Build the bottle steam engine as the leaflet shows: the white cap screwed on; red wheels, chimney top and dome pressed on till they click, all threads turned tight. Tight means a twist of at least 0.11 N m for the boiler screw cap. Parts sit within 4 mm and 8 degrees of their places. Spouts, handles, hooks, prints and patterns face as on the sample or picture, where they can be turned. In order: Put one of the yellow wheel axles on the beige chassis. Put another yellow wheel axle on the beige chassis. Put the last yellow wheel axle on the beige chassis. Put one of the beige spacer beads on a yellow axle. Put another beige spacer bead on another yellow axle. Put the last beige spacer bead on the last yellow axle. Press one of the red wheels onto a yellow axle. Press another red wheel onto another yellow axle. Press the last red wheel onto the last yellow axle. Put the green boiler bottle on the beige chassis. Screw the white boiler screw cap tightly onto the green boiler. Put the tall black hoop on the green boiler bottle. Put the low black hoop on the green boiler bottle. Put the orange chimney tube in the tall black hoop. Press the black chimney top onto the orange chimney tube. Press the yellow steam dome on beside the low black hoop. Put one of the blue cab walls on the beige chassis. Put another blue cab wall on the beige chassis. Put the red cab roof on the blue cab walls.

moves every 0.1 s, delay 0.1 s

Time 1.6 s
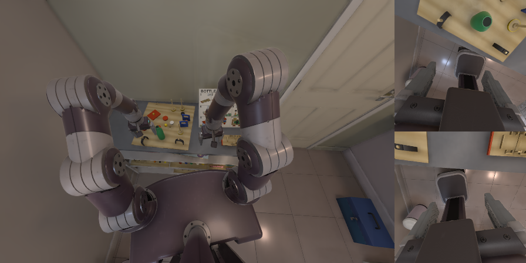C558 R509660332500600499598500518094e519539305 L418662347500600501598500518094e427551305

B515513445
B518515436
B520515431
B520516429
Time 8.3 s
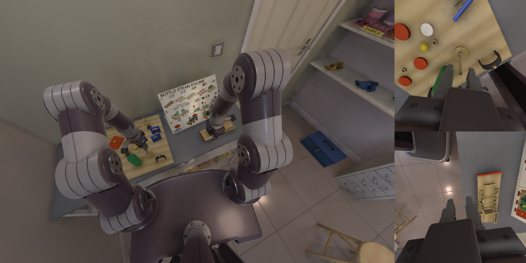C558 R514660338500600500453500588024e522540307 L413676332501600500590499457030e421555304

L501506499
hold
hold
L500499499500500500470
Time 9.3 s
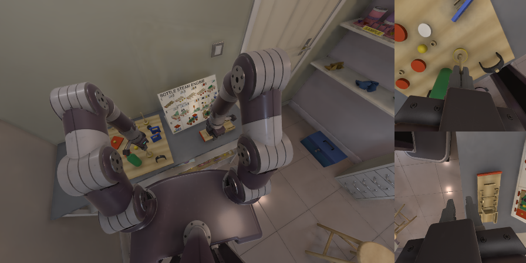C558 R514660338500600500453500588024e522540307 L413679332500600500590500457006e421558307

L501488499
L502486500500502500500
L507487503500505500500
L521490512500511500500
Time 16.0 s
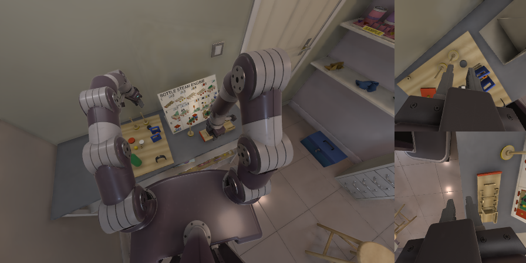C559 R514660338500600500453500588024e522540307 L398657396506598521594502465028e415580323

L492530502502489498500
L499519499502494499500
L502507499
hold
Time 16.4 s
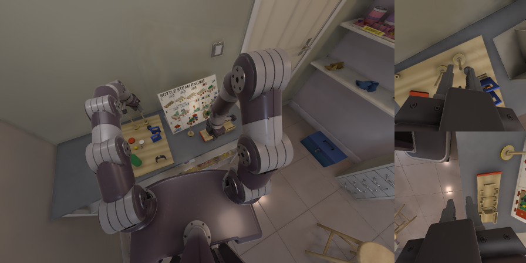C559 R514660338500600500453500588024e522540307 L394667397506597524598499478028e413585324

hold
hold
hold
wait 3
L502506499
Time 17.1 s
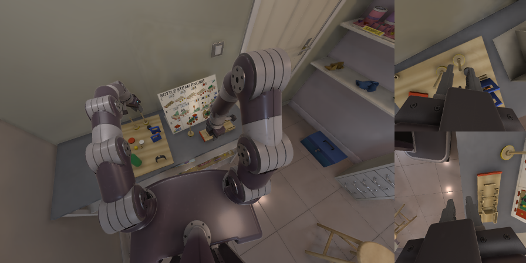C559 R514660338500600500453500588024e522540307 L394668397506597524598500478028e413585324

L502514499500500501500
L502517499
L501516499
L501515499
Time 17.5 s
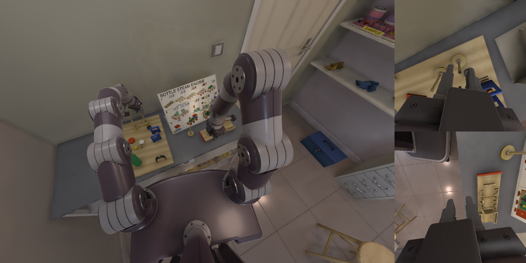C559 R514660338500600500453500588024e522540307 L395674397505597524598500478028e413589325

L501512499500500500500
L501507499
hold
hold
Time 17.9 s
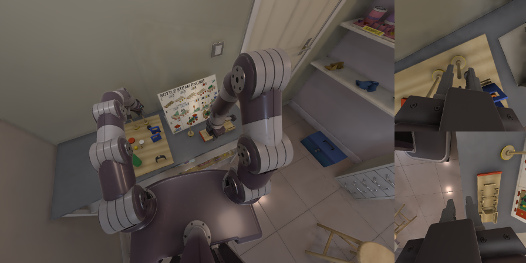C559 R514660338500600500453500588024e522540307 L395678398505597523598500478028e413592326

L500499498500500500472
hold
hold
hold
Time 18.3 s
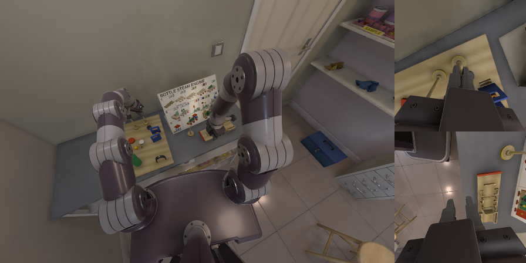C559 R514660338500600500453500588024e522540307 L395679397505597523598500478006e413592326

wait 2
L501485499500502500500
L502471499500505501500
L506458496499510501500
L512453492498514501500
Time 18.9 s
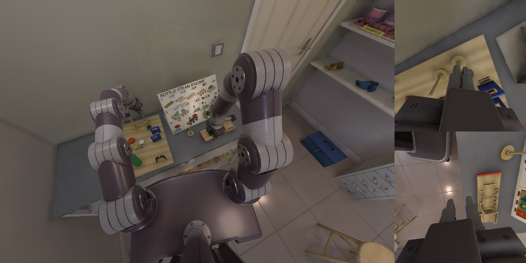C559 R514660338500600500453500588024e522540307 L395673397505597523597501474006e413588325

L522456488497516501500
L532465482497518502500
L538479478497519501500
L541490477497519500500
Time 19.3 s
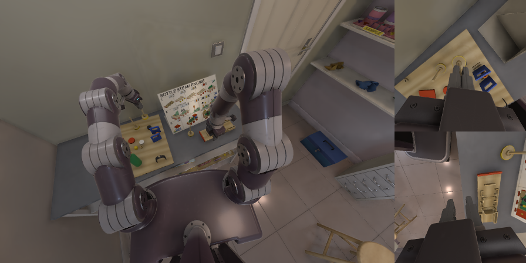C559 R514660338500600500453500588024e522540307 L404655393507598519588503452006e418573320

L542496477498518500500
L542499477498518500500
L541499477498519500500
L539499477498519500500
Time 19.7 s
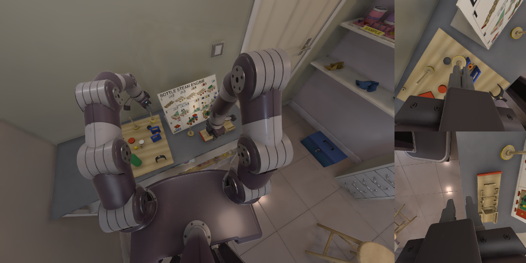C559 R514660338500600500453500588024e522540307 L424653382511599513569502428006e429561315

L539500477499519500500
L539500477499519499500
L539499478499518499500
L539499477498518499500
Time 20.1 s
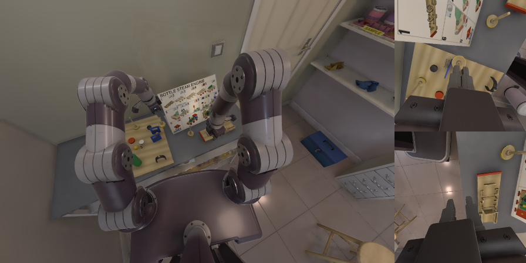C558 R514660338500600500453500588024e522540307 L440653372514599508546501411006e436556311

L540499477499519498500
L540500478499519498500
L540501477499518498500
L541504476499518498500
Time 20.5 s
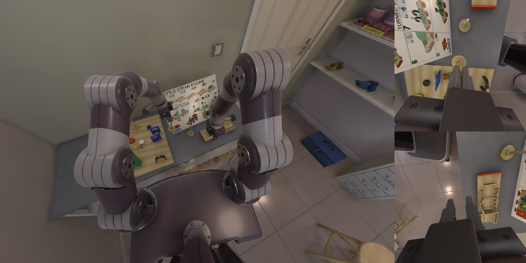C558 R514660338500600500453500588024e522540307 L458653363517599503519499402006e444553307

L538515478500518497500
L534527480500518497500
L524539484500518497500
L515545490500517497500
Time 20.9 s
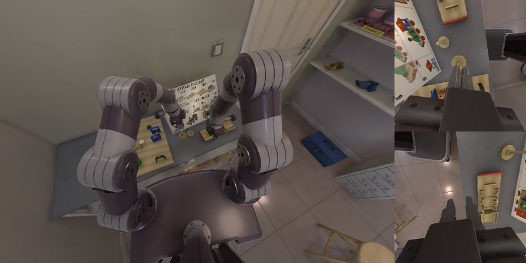C558 R514660338500600500453500588024e522540307 L472659355519598498496499400006e450555308

L507541494500513497500
L502530497501509498500
L500516498
hold
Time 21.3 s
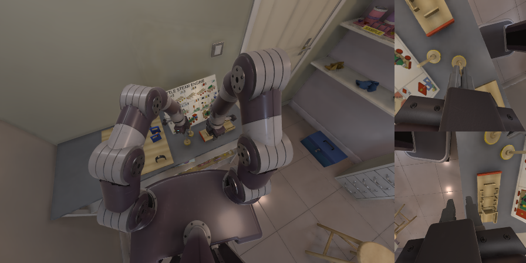C559 R514660338500600500453500588024e522540307 L476676352522597493475499403006e453566314

hold
hold
hold
hold
L499500499
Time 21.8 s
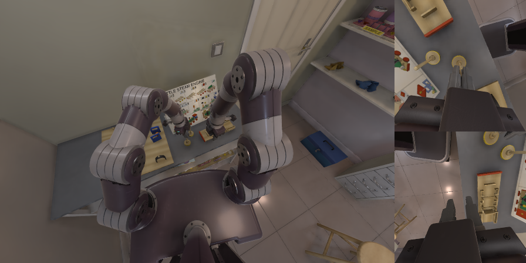C558 R514660338500600500453500588024e522540307 L476678352522597494475500403006e453567315

hold
L499499499
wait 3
L500500499
L499502500
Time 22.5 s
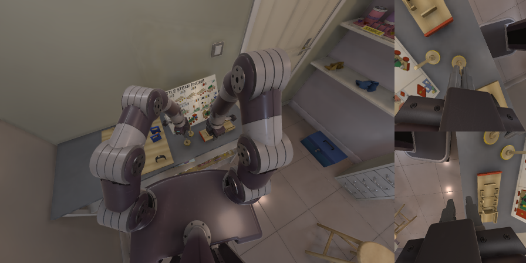C558 R514660338500600500453500588024e522540307 L476678352522597494475500403006e453567315

L499503500500500499500
L499504500
L500504499
L500503499501500500500
